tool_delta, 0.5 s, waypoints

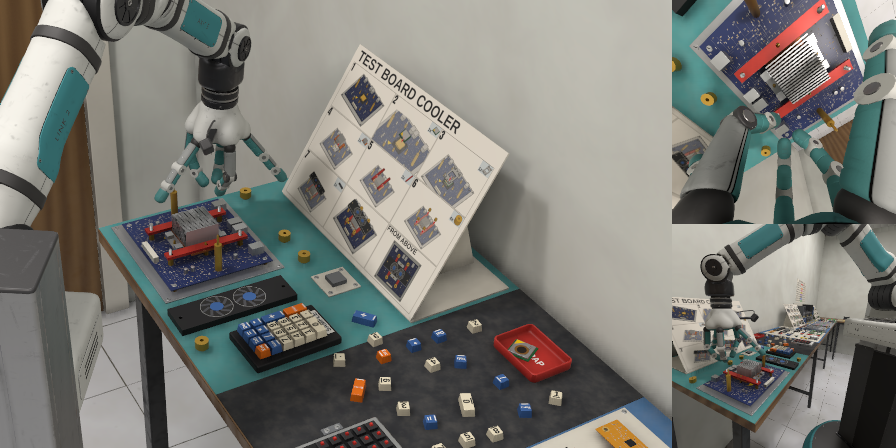R -164 993 1599, -7 100 -4, -50 0 86, 23, tips 0 -20 146, 113 -37 129, 11 16 147, -11 15 146, -108 -35 134. Base. Camera 1085, 2 56 83, 100 -4 0

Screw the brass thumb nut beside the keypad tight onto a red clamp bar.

R500500497500500500550t500468507i488504509m520527507r479528508l508503505 B500500500
